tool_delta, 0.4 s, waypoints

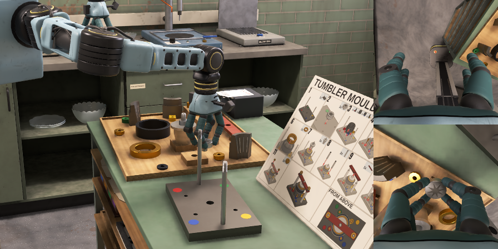R 52 498 1325, 0 100 0, -69 0 -73, 21, tips 19 -18 130, 19 19 130, -19 19 131, -19 -19 130. L -310 329 1873, 0 100 0, 68 0 -73, 112, tips 19 66 131, 19 -66 131, -19 -66 131, -19 66 131. Base. Camera 576, 0 32 95, 100 -1 0

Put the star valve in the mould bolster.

R630538494500500503485t500512495i500479491m500479491r500521491 L501501500500500500500 B500500500
